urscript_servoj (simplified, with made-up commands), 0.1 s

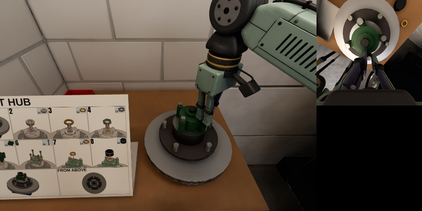R joints 86 112 -55 117 127 -108 7, 541 -108 209, 0 0 -100, 61 -79 0, 11. Torso joints 600. Base. Camera 241 5 489, 76 5 -65, 7 -100 0
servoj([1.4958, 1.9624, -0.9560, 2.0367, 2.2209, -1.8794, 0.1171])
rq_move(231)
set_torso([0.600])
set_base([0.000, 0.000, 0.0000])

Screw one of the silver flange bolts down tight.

servoj([1.4658, 1.9209, -0.9349, 2.0405, 2.2023, -1.9180, -0.0491])
rq_move(209)
set_base([0.000, 0.000, 0.0004])
